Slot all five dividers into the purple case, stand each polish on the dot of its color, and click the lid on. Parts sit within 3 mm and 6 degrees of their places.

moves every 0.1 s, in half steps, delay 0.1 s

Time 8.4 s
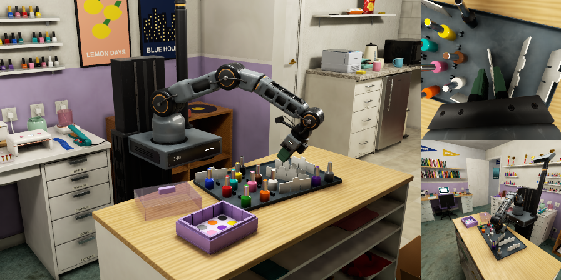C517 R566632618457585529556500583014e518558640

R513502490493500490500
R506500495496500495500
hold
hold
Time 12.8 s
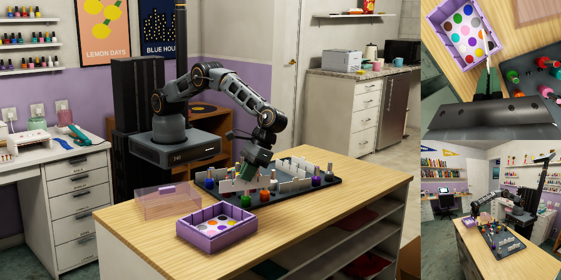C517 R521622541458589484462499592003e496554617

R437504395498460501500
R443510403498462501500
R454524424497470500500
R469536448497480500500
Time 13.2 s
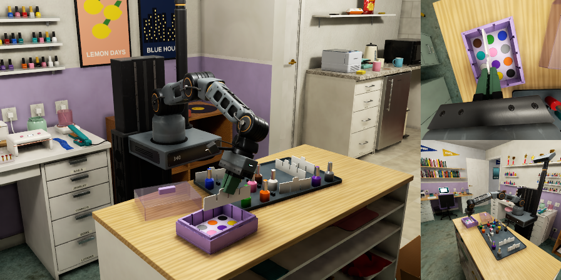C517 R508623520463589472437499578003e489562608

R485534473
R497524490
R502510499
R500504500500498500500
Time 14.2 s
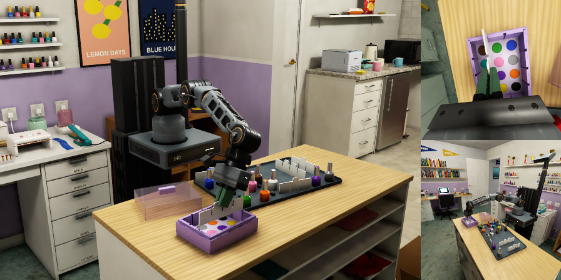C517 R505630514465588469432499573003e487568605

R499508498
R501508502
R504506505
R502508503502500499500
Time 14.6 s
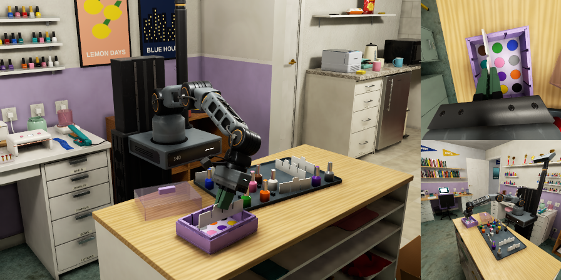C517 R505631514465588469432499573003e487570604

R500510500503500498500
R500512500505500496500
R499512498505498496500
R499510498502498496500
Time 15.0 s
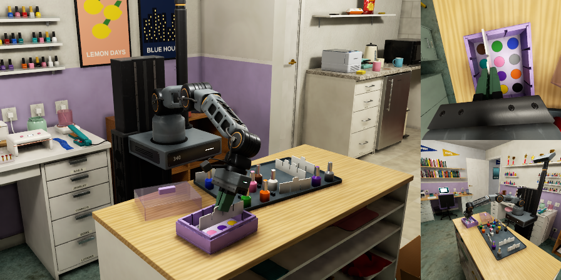C517 R505633514467590471432499574003e487571604

R497512500
R498512501500500500500
R500512500
R500510500
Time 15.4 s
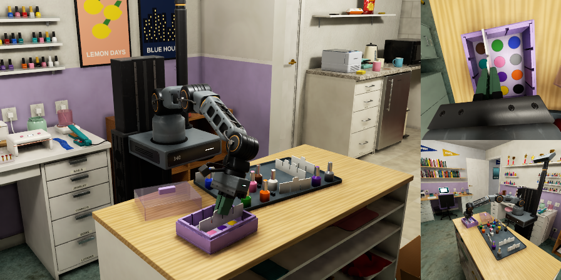C517 R505636514469591471432500573003e486572603

R500510500
R500512500
R500512500
R500510500
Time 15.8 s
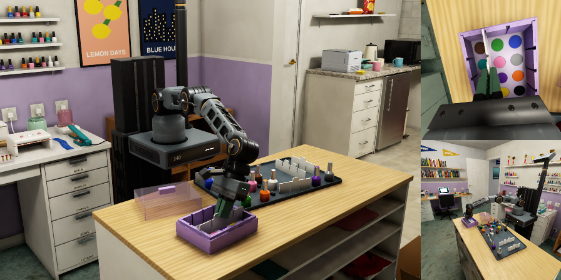C517 R505638514468590471432499573003e487574603

R498510501
R498512501
R500512500
R500512500
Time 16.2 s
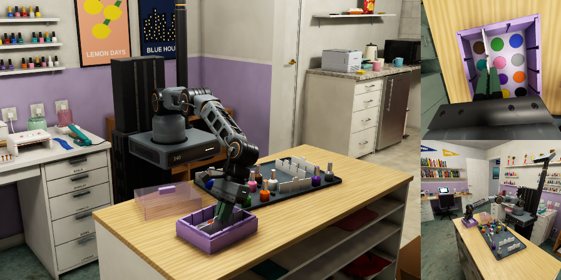C517 R505641514468590471432500574003e487575603

R500510500
hold
hold
R500500500
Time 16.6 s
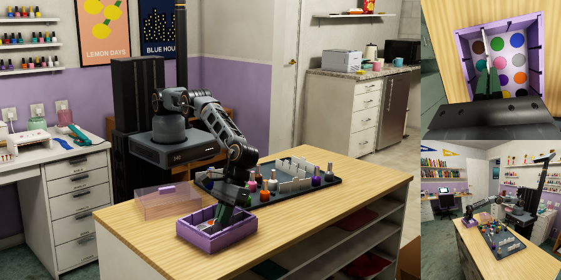C517 R505642514468591472432500573003e487576603

hold
hold
hold
R500500500500500500511
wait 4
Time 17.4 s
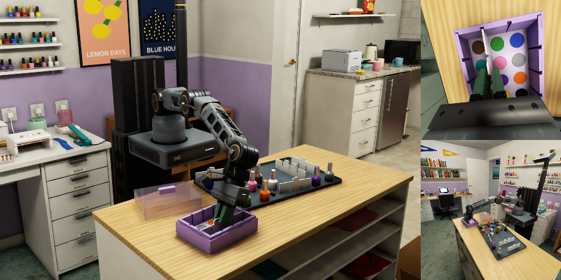C517 R505642514468591472432499574014e487576603

hold
hold
hold
R500490500
R500478500
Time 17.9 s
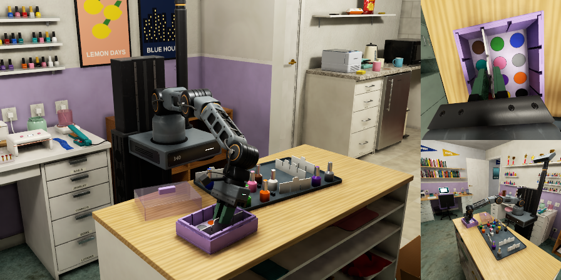C517 R505642514468591472432499573014e487576603

R500454500
R502436503
R509446516502506499500
R521470535503516498500
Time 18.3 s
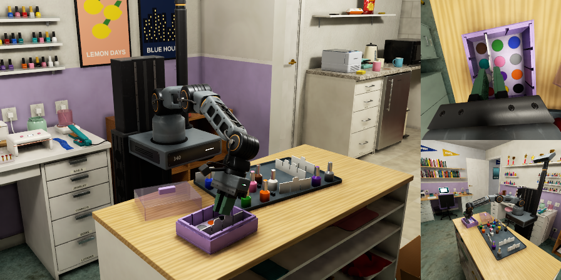C517 R505633514469591471432500573014e486571604

R535488561504528495500
R549496586505536494500
R558500602506542491500
R564502607507546490500
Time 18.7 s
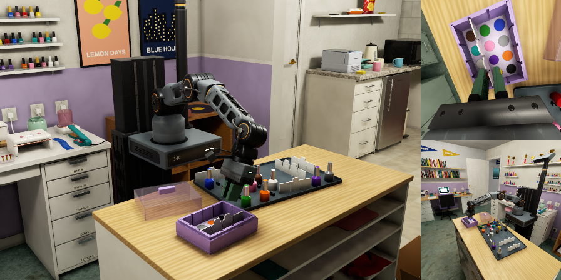C517 R512629527467592480447500585014e490562609

R564502610506548488500
R564502610504548489500
R564502610503546488500
R565502608503546488500
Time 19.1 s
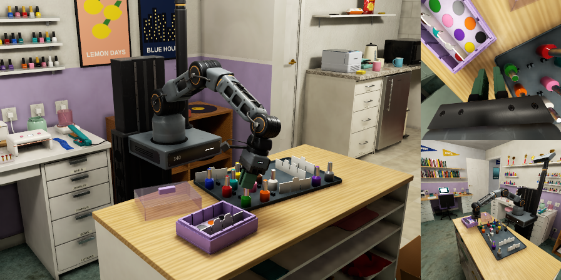C517 R526629550470595493479500598014e495552617

R564500607502548489500
R567500607500548487500
R567502607499548488500
R567502607499548488500
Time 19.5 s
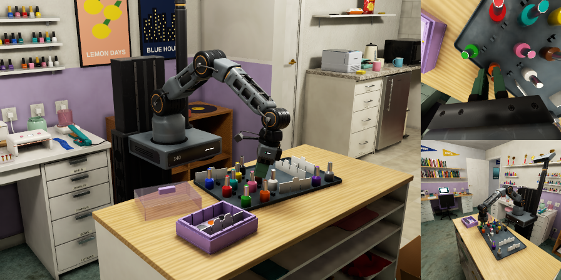C517 R540630573478598503514500599014e499544627

R567502607498546487500
R566500606496546488500
R566500606494548489500
R567502604494548489500
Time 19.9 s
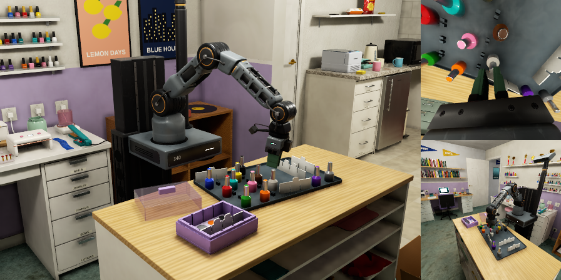C517 R554630596488599506547501588014e502538637

R567502604494546489500
R563502602494546492500
R555506591494540492500
R546512573495532494500
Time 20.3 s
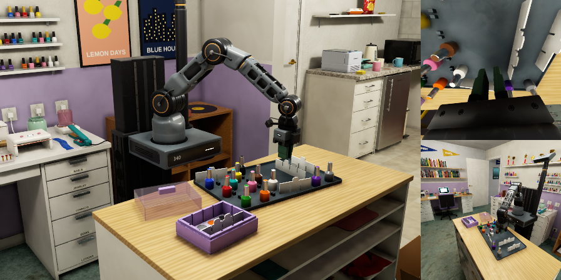C517 R569630619496600503575501566014e506536648

R530514545496522495500
R517512523499512498500
R506506508
hold
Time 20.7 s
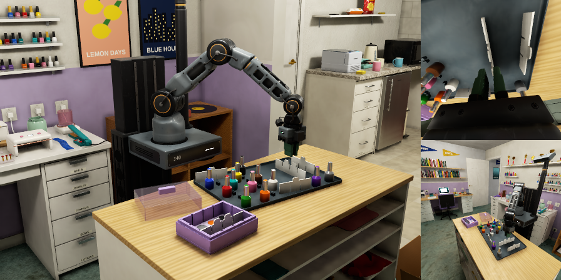C517 R576633630499600500585501552014e510537653

R500500500
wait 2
R497506500
R497514500
R497526500
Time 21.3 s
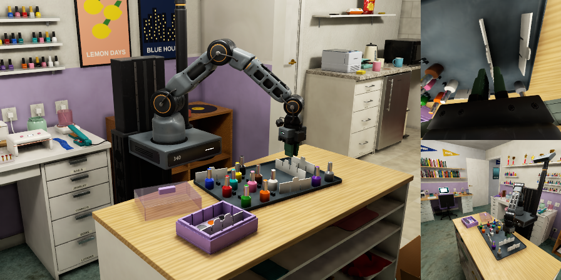C517 R576634630499600501585500552014e510537653

R499538498
R499544498
R500542500
R500530500
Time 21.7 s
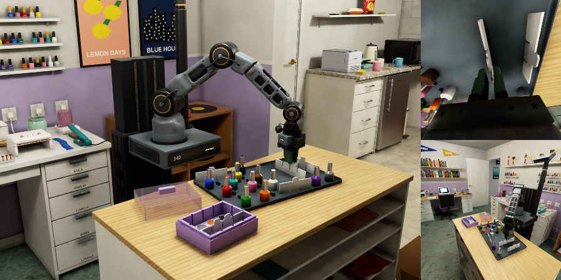C517 R576641630499600501585500552014e513541652

R500518500
R500508500
hold
hold
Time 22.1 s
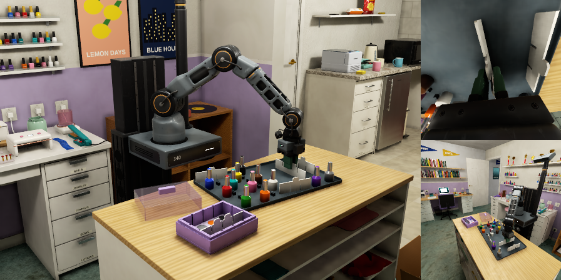C517 R576646630499600501585500552014e514543652

R500500500500500500486
hold
hold
hold
hold
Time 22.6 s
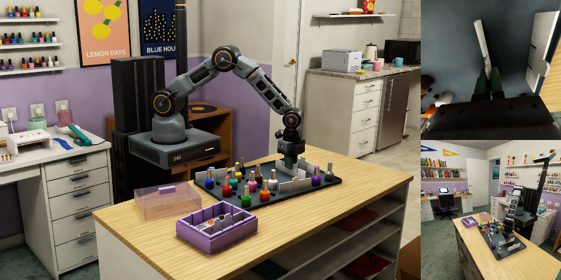C517 R576646630499600501585500552003e514543652

hold
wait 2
R500488500
R500472500
R500442500
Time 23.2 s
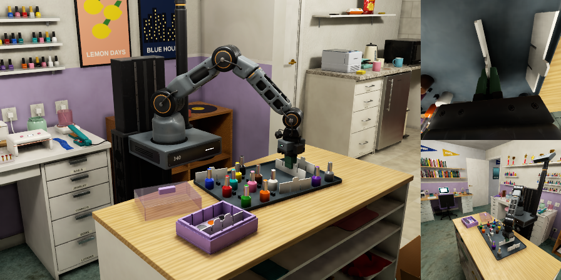C517 R576645630499600501585500552003e514543652

R498420497500502500500
R487414482500506500500
R474424465500512500500
R456452438501522502500
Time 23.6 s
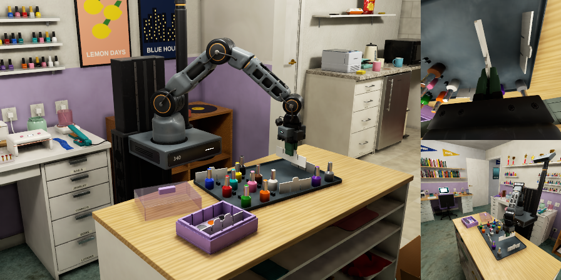C517 R574630628500600500586500551003e508535653

R441478417501532502500
R433494403501536502500
R428498399500536500500
R427502397500538500500
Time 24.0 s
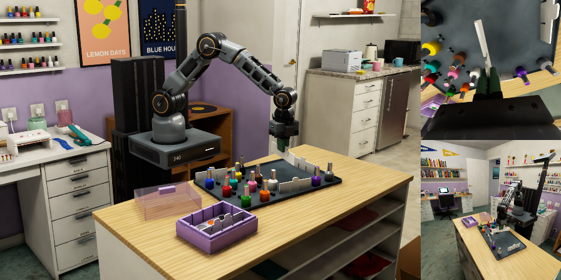C517 R563623612500600502595500531003e500531647

R427502397501538502500
R428500396501538502500
R428500396500538500500
R427500397500536500500
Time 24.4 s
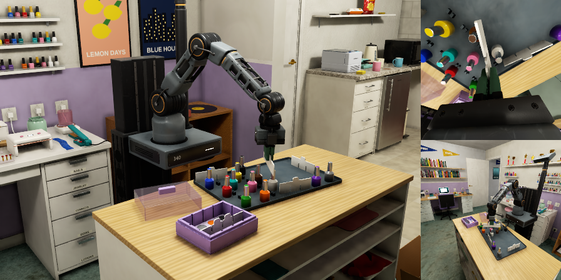C517 R547623590500600503600500503003e493531638

R428500399500536500500
R430500398500538500500
R428500396500538500500
R427502397501538502500
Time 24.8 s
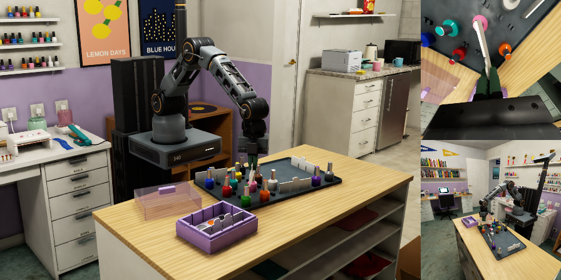C517 R531623568501600503597500475003e487535627

R430502398501538502500
R430500398500538500500
R430502398500536500500
R430504402500536500500
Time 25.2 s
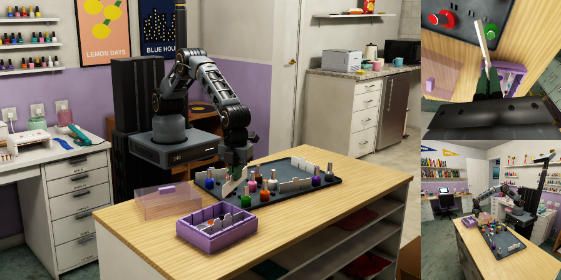C517 R515623545502600504586501448003e481544615

R435510409500534500500
R451526430497526500500
R467540452497518500500
R485536476
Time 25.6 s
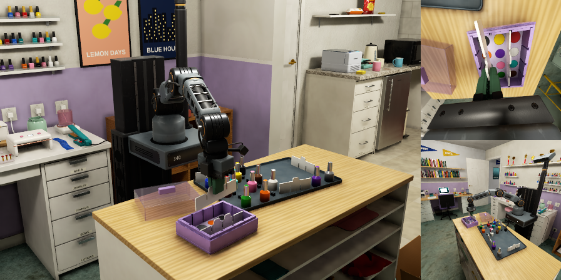C517 R501626527503600504571501429003e476559604

R496524491500502500500
R499510498
hold
hold
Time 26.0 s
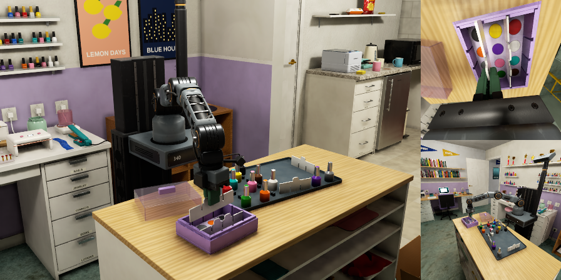C517 R499631523503600504568500427003e475565601

hold
R500502500
R500504500
R500506500
R500508500
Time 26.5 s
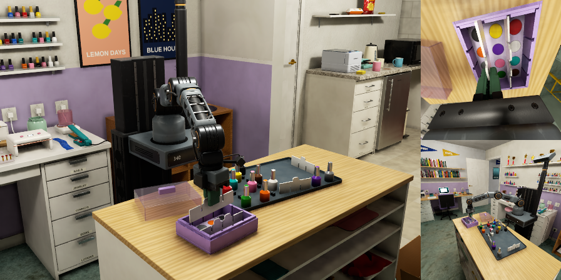C517 R499632523503600504568500427003e475565601

R499508498
R498506497
R498506497
R499508498498500501500
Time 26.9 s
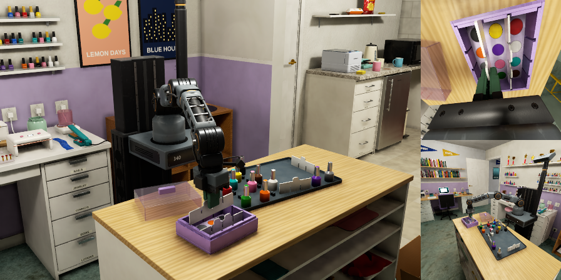C517 R499634523503600504568500427003e475567601

R500510500496500505500
R501512502
R501512502497500502500
R501510502497500502500
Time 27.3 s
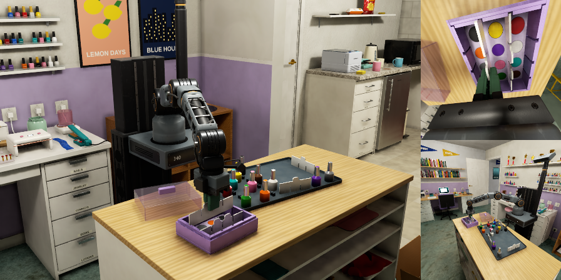C517 R499636523501600502568501427003e475567601

R501508502
R501510502
R500512500
R500512500
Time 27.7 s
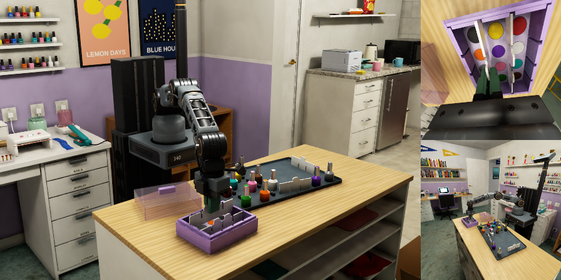C517 R499638523500600500568500427003e476566601

R500512500
R498512501
R498512501
R500512503
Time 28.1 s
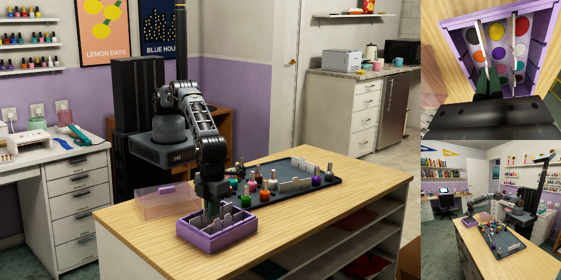C517 R499641523500600500568500427003e476568601

R501512502
R498512501
R498512501
R498510501
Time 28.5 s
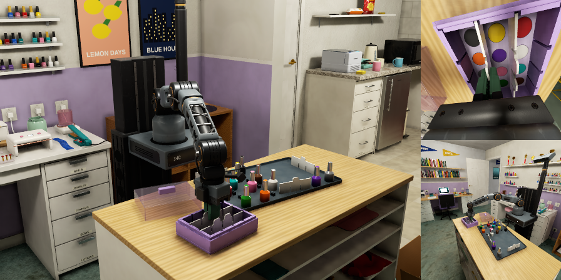C517 R499643523500600500568500427003e476569600

R498506501
R498504501
hold
hold
R500500500
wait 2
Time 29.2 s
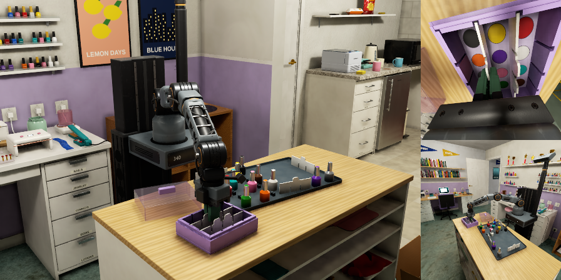C517 R499644523500600501568500427003e476570600

hold
R500500500500500500511
hold
hold
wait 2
